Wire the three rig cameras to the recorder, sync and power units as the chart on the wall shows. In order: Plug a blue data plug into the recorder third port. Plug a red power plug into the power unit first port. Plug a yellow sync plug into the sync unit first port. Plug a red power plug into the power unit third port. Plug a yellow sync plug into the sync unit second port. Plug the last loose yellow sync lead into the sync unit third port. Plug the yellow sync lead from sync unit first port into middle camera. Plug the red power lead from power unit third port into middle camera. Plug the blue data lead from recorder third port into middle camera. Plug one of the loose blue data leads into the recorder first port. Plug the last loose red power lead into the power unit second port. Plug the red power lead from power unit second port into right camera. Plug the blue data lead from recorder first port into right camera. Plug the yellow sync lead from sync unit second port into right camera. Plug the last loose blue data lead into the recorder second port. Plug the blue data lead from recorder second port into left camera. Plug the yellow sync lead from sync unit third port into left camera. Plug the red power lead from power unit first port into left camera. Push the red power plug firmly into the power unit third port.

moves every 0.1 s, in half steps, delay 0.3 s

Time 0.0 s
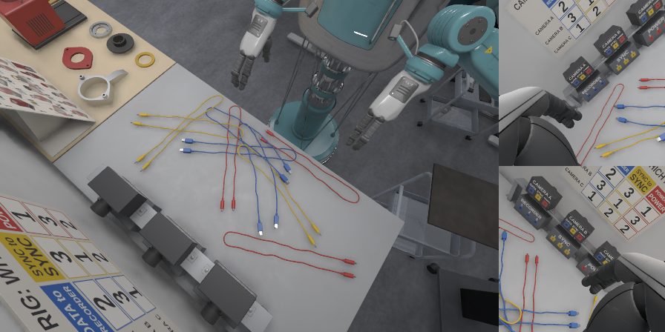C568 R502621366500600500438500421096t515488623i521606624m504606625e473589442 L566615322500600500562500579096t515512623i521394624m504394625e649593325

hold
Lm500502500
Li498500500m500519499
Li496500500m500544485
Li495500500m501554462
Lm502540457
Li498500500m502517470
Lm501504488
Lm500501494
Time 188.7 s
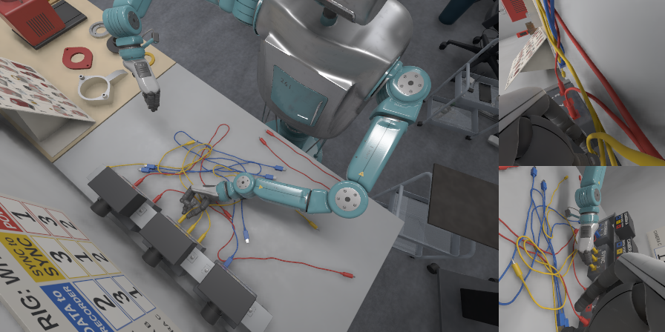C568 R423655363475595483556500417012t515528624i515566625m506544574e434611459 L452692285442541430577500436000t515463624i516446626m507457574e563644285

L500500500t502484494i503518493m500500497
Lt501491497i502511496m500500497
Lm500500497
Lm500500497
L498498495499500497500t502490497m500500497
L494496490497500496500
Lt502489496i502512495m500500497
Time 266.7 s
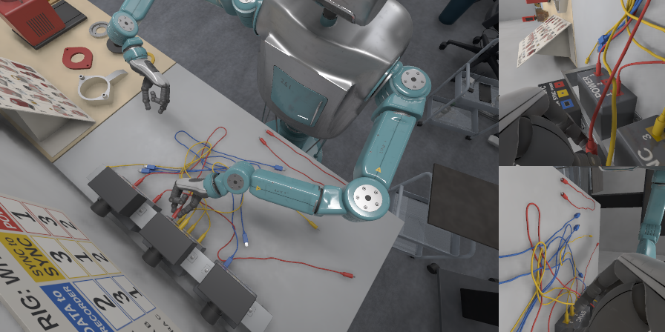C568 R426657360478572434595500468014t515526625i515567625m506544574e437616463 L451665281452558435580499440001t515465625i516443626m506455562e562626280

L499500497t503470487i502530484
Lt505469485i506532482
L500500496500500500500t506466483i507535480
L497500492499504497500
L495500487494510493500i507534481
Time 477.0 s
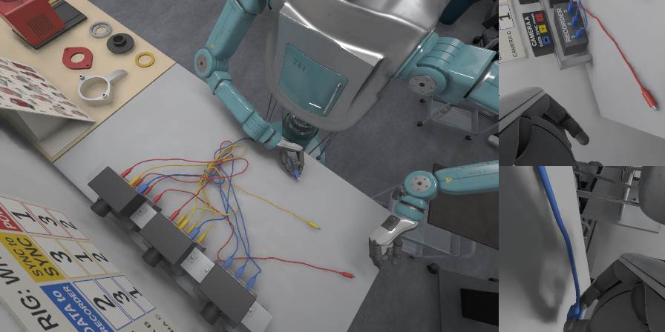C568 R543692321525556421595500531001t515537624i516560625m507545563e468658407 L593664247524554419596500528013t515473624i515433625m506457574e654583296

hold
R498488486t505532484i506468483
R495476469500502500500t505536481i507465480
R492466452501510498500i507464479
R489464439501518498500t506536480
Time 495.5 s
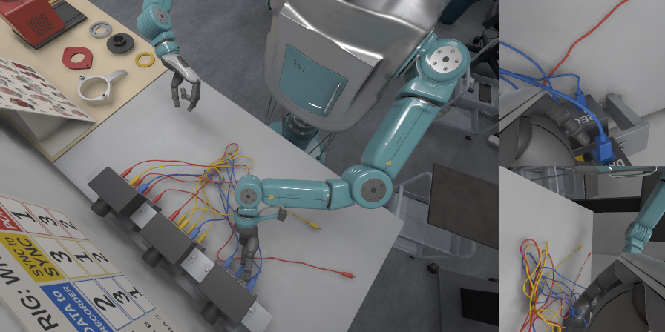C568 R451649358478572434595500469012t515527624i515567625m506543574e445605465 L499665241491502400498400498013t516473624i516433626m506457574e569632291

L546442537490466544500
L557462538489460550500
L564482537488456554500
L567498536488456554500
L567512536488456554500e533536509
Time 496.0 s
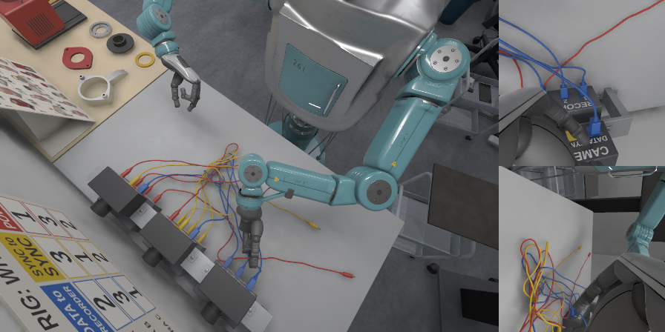C568 R451649358478572434595500469012t515527624i515567625m506543574e445605465 L504649249505498400518402503013t516473624i516433626m506457574e571631289

L565524535490458555500e533562533
L563532534490456555500e533588562
L564538533490456555500e532586573
L560542533488456554500e534572569
L558544532488458554500e532566577
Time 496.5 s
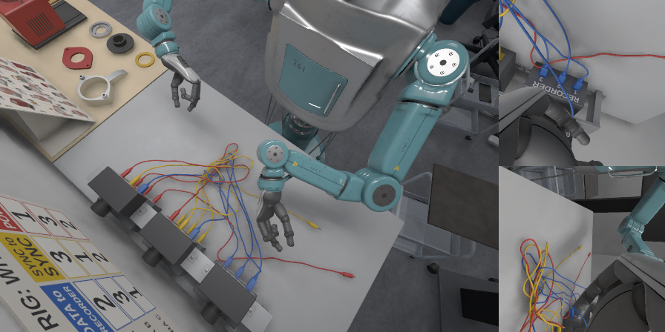C568 R451649358478572434595500469012t515527624i515567625m506543574e445605465 L523649259544502410558423527013t516473624i516433626m506457574e580642292

L555546533488458554500e530564587
L556548531489456552500e531550579
L551554528489456552500
L543560527488458554500
L535568523488462548500
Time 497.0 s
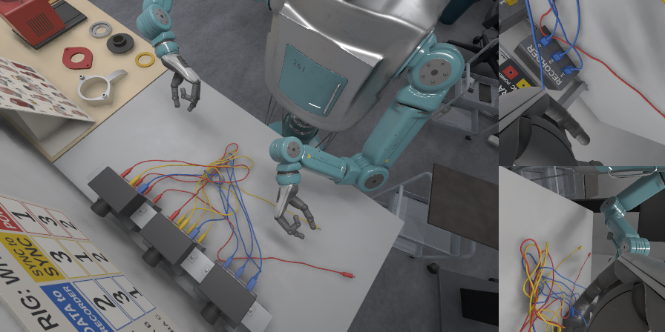C568 R451649358478572434595500469012t515527624i515567625m506543574e445605465 L540661269570524433571461559013t516473624i516433626m506457574e589662313

L526578519493470539500
L516578514494480526500
L508566511
L506544507
L503520504
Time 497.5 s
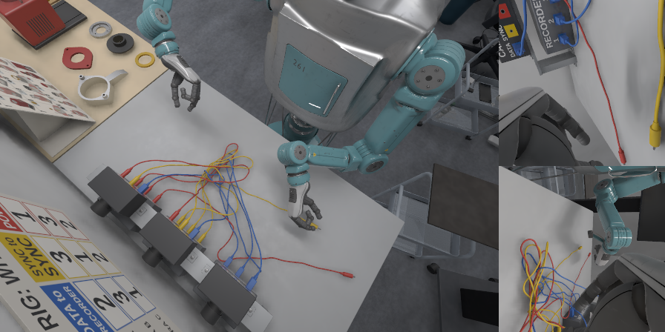C568 R451649358478572434595500469012t515527624i515567625m506543574e445605465 L551679276573552456554496584013t516473624i516433626m506457574e598670328

L500506500
hold
hold
hold
L507514494
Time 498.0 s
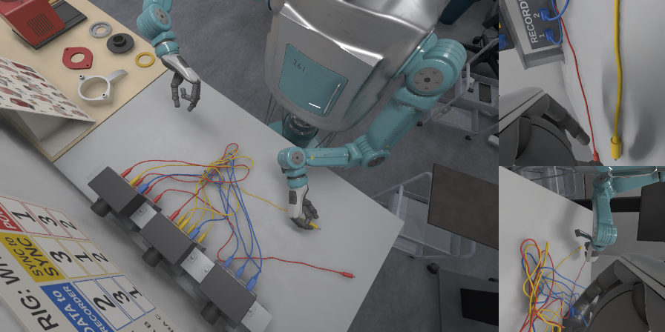C568 R451649358478572434595500469012t515527624i515567625m506543574e445605465 L553689278572554458551500586013t516473624i516433626m506457574e601671332

L511530490
L510536494
L504530497
L500522500e504498497
L500514500
hold
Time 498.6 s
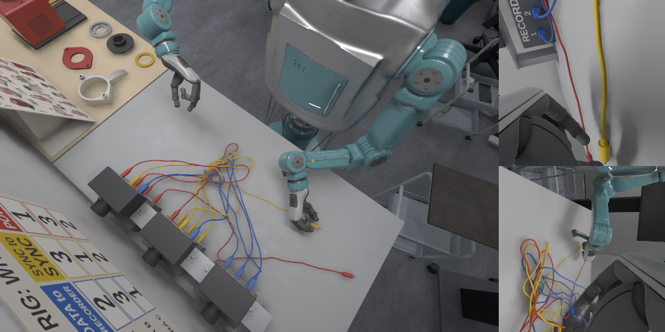C568 R451649358478572434595500469012t515527624i515567625m506543574e445605465 L554694277572554458551500586013t516473624i516433626m506457574e602671333

hold
hold
Lt500495500i500507500
hold
Lt500495500i500508499
Lt500495500i501508499
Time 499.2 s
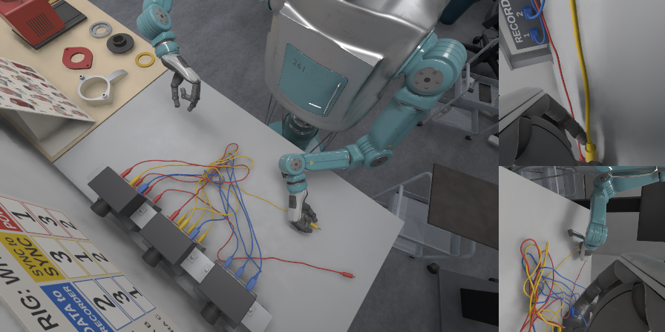C568 R451649358478572434595500469012t515527624i515567625m506543574e445605465 L554697277572554457551500586012t515473624i516433626m506457574e603671332

Lt500495500
Lt500499499i500502499
Lt501491497i502510496m500500498
Lt502482493i503518492m500500497
Lt501486495i502513495m500500497
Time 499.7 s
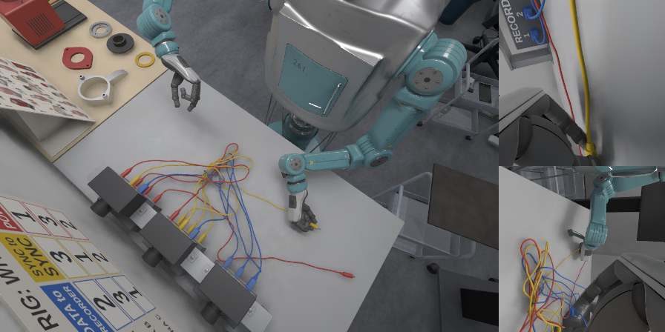C568 R451649358478572434595500469012t515527624i515567625m506543574e445605465 L554697277572554457551500586002t515467625i516442626m506457574e603671332

Lt501490497i501509497m500500497
Li502510497m500500497
Lm500500497
Lm500500497
L500502500t502489497i502511496m500500497
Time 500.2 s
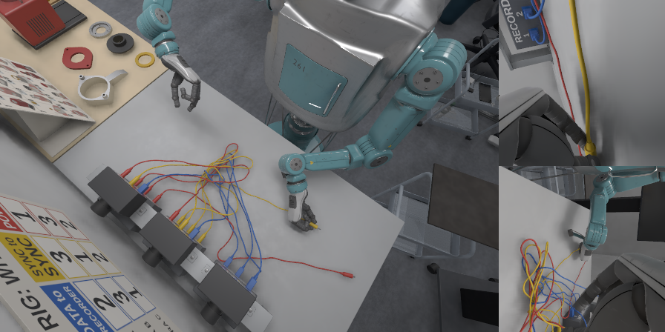C568 R451649358478572434595500469012t515527624i515567625m506543574e445605465 L554697277572554457551500586001t515466624i516443625m506456571e603671332

Lt502486496i502513495m500500497
Lt502484494i502516493m500500497
Lt502481493i503518492m500500497
Lt502483494i503516493
L500498500t503482493i503517492m500499498
L500496500t503479492i504520491
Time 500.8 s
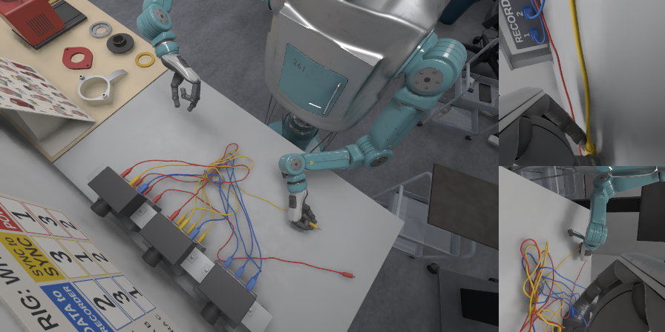C568 R451649358478572434595500469012t515527624i515567625m506543574e445605465 L554697277572554457551500586001t515466624i516444625m506456566e603671332

L500488500t503481493i503518492
L500478500t502489496i502511496
L500470500t502491497i502509497
L500464500
L501468498t501490497
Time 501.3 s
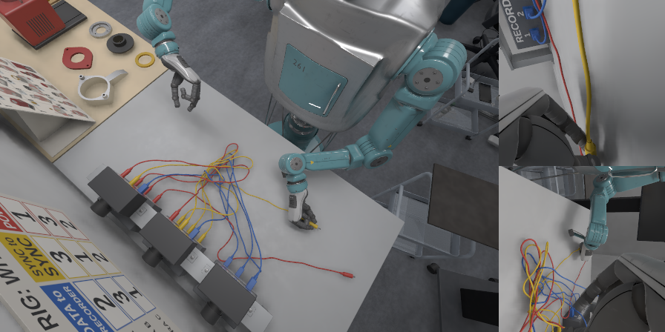C568 R451649358478572434595500469012t515527624i515567625m506543574e445605465 L554696277572555458551500586001t515465624i516444625m506455563e603671332

hold
L500496500
hold
hold
hold
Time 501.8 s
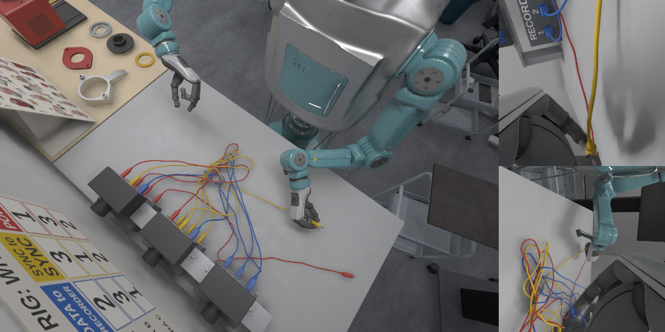C568 R451649358478572434595500469012t515527624i515567625m506543574e445605465 L554689277572555457551500586002t516466624i517443625m506455563e602670331

L495482502500502500500t501488497i501512496
L488460503500510500500t502486496i502514495
L481442507500526500500t502485495e508502502
L477434507500542500500i503515494e524500500
L471432504500554500500t502485495e535496486
L465436499500560500500e540488468
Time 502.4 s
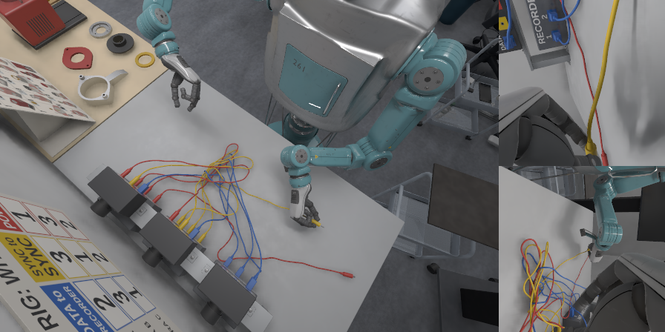C568 R451649358478572434595500469012t515527624i515567625m506543574e445605465 L553684277570555454555500583001t515466624i516444625m506455563e602670331

L461444495500560500500t502481493i502518492e538484458
L453450491500560500500t503478492i503521491e535478450
L450458485500560500500t503475490i504524489e534474443
L448464480500560500500t504472488i506527487e534466437
L445470476499562502500t504469486i506530484e537458431
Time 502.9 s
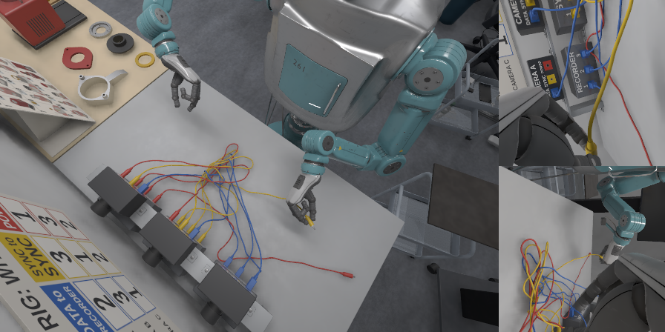C568 R451649358478572434595500469012t515527624i515567625m506543574e445605465 L542667276538555425589500545001t515465624i516444625m506455563e610668325

L445476472502562501500t505468485i507531483
L444484464502562501500
L444490460502560501500
L445498456500560500500
L445504452502560501500
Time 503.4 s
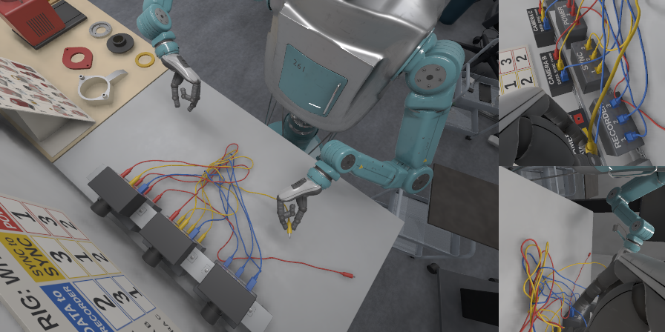C568 R451649358478572434595500469012t515527624i515567625m506543574e445605465 L526659270492555417600500490000t516465624i516444625m506455563e619659308

L444512440502554501500
L444518431502542501500
L446524432501524503500
L453524440
L464522454
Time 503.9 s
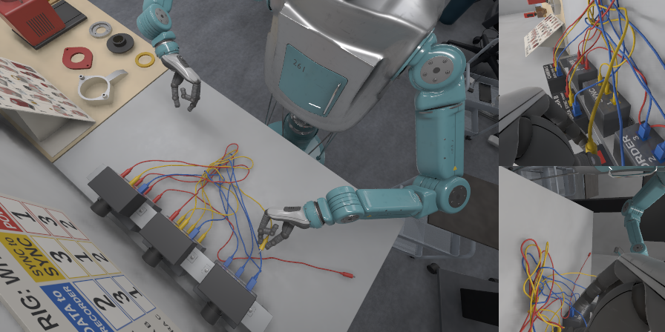C568 R451649358478572434595500469012t515527624i515567625m506543574e445605465 L509659258452555432582500442000t516465624i516444625m506455563e622640290

L475518468
L488510483t504471487i506529485
Lt502478491i504522490m500500499
L500500500t502485495i503515494
Lt501486495
